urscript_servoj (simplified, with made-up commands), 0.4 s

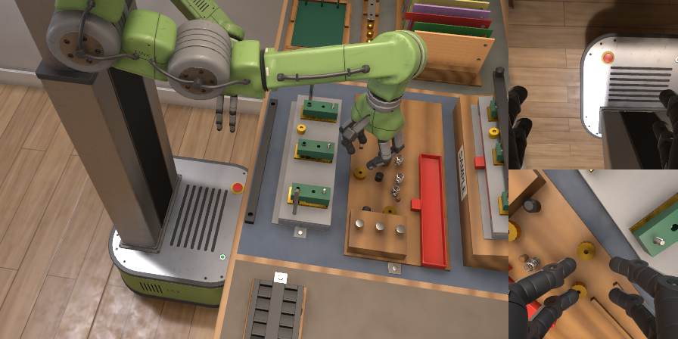R joints -9 -23 78 44 139 122 3, 475 -134 890, 0 2 -100, -80 59 1, 32, tips 18 -24 147, 18 24 147, -18 24 147, -18 -24 147. L joints -22 -49 26 74 164 59 -84, 126 180 602, 0 0 -100, 0 -100 0, 126, tips 18 74 147, 18 -74 147, -18 -74 147, -18 74 147. Torso joints 768. Base. Camera 357 -750 1692, -10 55 -83, 99 17 -1
right: servoj([-0.1499, -0.4050, 1.3618, 0.7614, 2.4236, 2.1285, 0.0552])
right: rq_move(190)
right: set_thumb([0.018, -0.024, 0.147])
right: set_index([0.018, 0.024, 0.147])
right: set_middle([-0.018, 0.024, 0.147])
right: set_ring([-0.018, -0.024, 0.147])
left: servoj([-0.3764, -0.8623, 0.4470, 1.2942, 2.8660, 1.0285, -1.4692])
left: rq_move(0)
left: set_thumb([0.018, 0.074, 0.147])
left: set_index([0.018, -0.074, 0.147])
left: set_middle([-0.018, -0.074, 0.147])
left: set_ring([-0.018, 0.074, 0.147])
set_torso([0.768])
set_base([0.000, 0.000, 0.0000])

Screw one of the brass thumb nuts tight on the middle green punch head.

right: servoj([-0.1476, -0.3702, 1.3088, 0.7191, 2.4576, 2.0401, -0.0130])
right: rq_move(189)
right: set_index([0.018, 0.025, 0.147])
right: set_middle([-0.018, 0.025, 0.147])
left: servoj([-0.3754, -0.8581, 0.4392, 1.2992, 2.8660, 1.0297, -1.4708])
set_base([0.000, 0.000, 0.0001])
